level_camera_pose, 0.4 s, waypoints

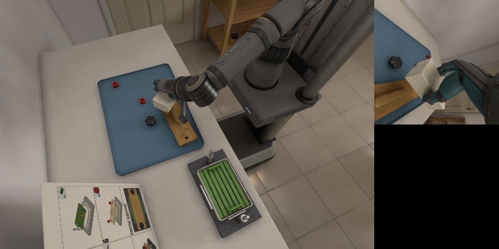R -60 540 425, 0 92 40, -87 -19 45, 55, tips 13 5 105, 20 72 105, 6 73 106. Base. Camera 674, 1 87 49, 100 -1 0
R485635356500592540413481545055t500500500i500500500m500500500 B500500500

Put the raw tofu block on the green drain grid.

R507627320481592535402481497040t500512500i499495500m500495500
